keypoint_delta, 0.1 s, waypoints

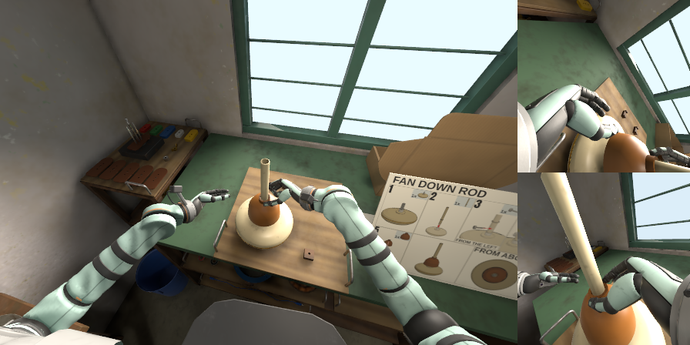R 15 461 322, -86 50 -12, -14 -1 99, 17, tips 13 18 104, 13 58 105, 6 37 53. L -110 485 351, 96 8 27, 26 -60 -75, 26, tips 13 -20 105, 18 -59 105, 3 -58 105. Base. Camera 639, -1 74 68, 100 1 0

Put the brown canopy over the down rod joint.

R500502500498501515502501485t501509498i501492498m500500500 L501501500500495497498501504t500500500i500500500m500500500 B500500500
